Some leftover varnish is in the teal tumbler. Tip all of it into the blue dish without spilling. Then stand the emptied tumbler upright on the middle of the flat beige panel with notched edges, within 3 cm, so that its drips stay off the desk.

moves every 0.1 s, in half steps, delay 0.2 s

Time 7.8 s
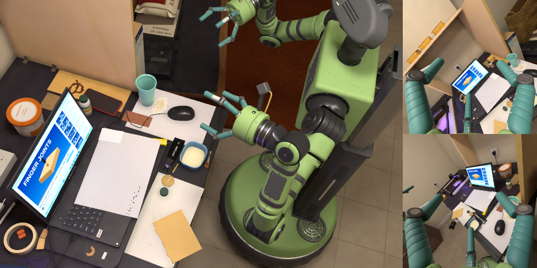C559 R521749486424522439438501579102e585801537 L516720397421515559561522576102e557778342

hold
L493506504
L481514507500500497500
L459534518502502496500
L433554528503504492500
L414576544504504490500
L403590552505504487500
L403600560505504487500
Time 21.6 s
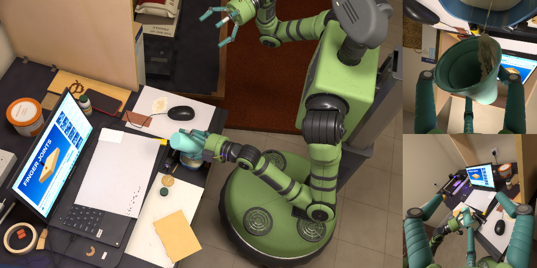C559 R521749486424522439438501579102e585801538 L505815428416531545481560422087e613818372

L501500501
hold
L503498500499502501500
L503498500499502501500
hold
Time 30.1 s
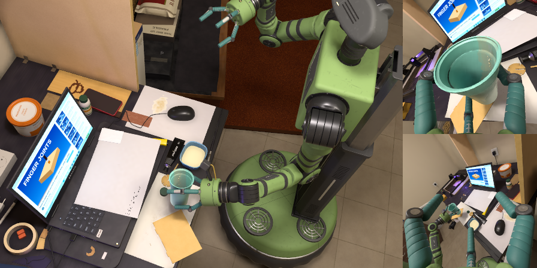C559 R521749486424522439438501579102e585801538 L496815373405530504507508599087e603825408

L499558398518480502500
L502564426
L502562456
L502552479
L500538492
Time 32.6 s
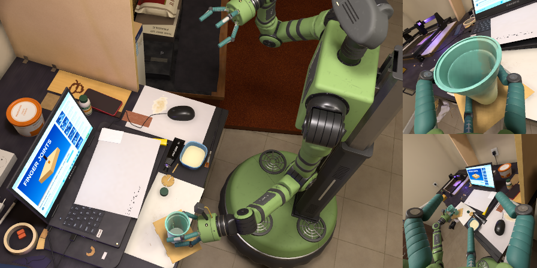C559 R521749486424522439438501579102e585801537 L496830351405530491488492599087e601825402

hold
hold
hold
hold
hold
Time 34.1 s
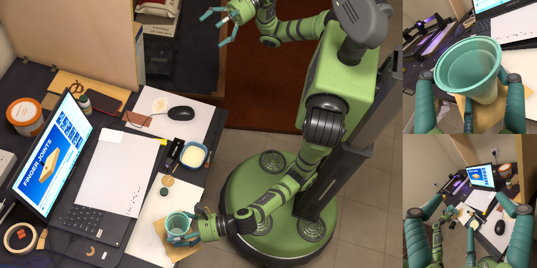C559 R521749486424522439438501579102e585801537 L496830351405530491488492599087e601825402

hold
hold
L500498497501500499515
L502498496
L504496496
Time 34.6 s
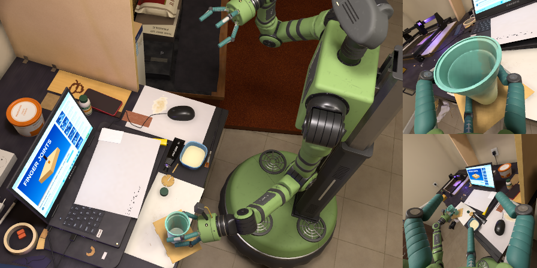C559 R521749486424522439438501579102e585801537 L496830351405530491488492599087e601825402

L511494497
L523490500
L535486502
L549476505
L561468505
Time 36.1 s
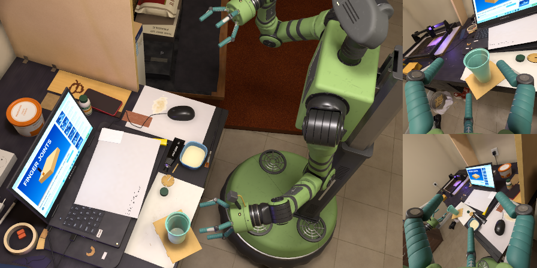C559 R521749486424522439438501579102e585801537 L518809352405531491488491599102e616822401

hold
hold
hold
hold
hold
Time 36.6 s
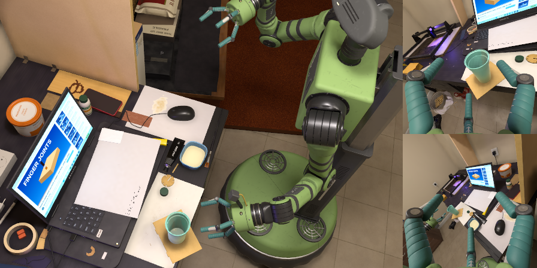C559 R521749486424522439438501579102e585801537 L518808352405531491488491599102e616822401

hold
hold
hold
hold
hold
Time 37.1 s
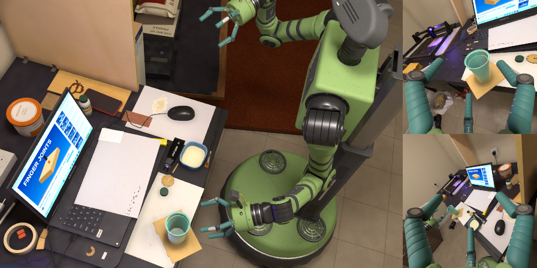C559 R521749486424522439438501579102e585801538 L518808352405531491488491599102e616822401

hold
hold
hold
hold
hold
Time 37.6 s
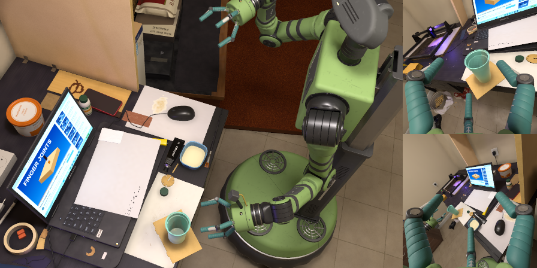C559 R521749486424522439438501579102e585801538 L518808352405531491488491599102e616822401

hold
hold
hold
hold
hold
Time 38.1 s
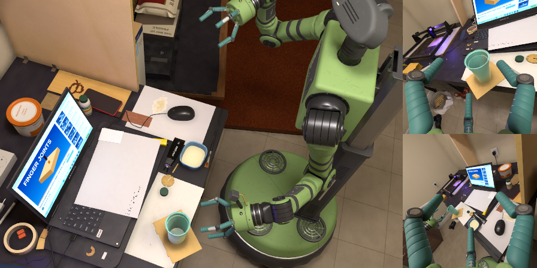C559 R521749486424522439438501579102e585801538 L518808352405531491488491599102e616822401

done
